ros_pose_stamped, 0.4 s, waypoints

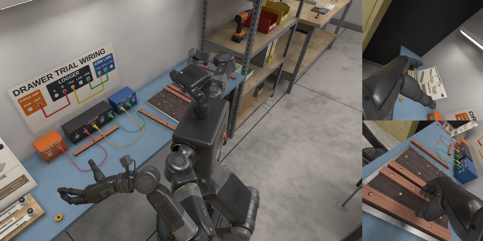R 278 -601 881, -7 2 -100, 32 95 -1, 38, tips 15 20 125, 21 73 126, 4 73 125, -12 74 121, -27 76 109. L 255 454 1309, 96 -23 -14, -22 -97 9, 96, tips 15 12 123, 21 -106 124, 4 -106 125, -13 -107 122, -28 -104 102. Base. Camera -199 741 1994, 26 -65 -71, -93 -37 0
right_pose: {position: {x: 0.2778, y: -0.6011, z: 0.8810}, orientation: {x: -0.160, y: -0.986, z: -0.003, w: 0.037}}
right_gripper: {position: 0.0380}
right_thumb: {thumb_x: 0.0150, thumb_y: 0.0202, thumb_z: 0.1247}
right_index: {index_x: 0.0209, index_y: 0.0732, index_z: 0.1260}
right_middle: {middle_x: 0.0036, middle_y: 0.0732, middle_z: 0.1255}
right_ring: {ring_x: -0.0125, ring_y: 0.0744, ring_z: 0.1213}
right_little: {little_x: -0.0271, little_y: 0.0760, little_z: 0.1091}
left_pose: {position: {x: 0.2553, y: 0.4541, z: 1.3092}, orientation: {x: 0.753, y: -0.054, z: 0.647, w: 0.107}}
left_gripper: {position: 0.0960}
left_thumb: {thumb_x: 0.0150, thumb_y: 0.0120, thumb_z: 0.1231}
left_index: {index_x: 0.0211, index_y: -0.1056, index_z: 0.1242}
left_middle: {middle_x: 0.0039, middle_y: -0.1062, middle_z: 0.1253}
left_ring: {ring_x: -0.0126, ring_y: -0.1069, ring_z: 0.1215}
left_little: {little_x: -0.0282, little_y: -0.1044, little_z: 0.1022}
base: {forward: 0.0000, left: 0.0000, turn_left: 0.000}

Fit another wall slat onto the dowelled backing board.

right_pose: {position: {x: 0.3197, y: -0.4532, z: 0.8851}, orientation: {x: -0.147, y: -0.988, z: -0.006, w: 0.037}}
right_gripper: {position: 0.0385}
right_thumb: {thumb_x: 0.0151, thumb_y: 0.0198, thumb_z: 0.1247}
right_index: {index_x: 0.0208, index_y: 0.0734, index_z: 0.1259}
right_middle: {middle_x: 0.0037, middle_y: 0.0734, middle_z: 0.1254}
right_ring: {ring_x: -0.0124, ring_y: 0.0747, ring_z: 0.1214}
right_little: {little_x: -0.0271, little_y: 0.0763, little_z: 0.1091}
left_pose: {position: {x: 0.2561, y: 0.4546, z: 1.3088}, orientation: {x: 0.753, y: -0.053, z: 0.647, w: 0.107}}
base: {forward: 0.0002, left: 0.0000, turn_left: 0.000}
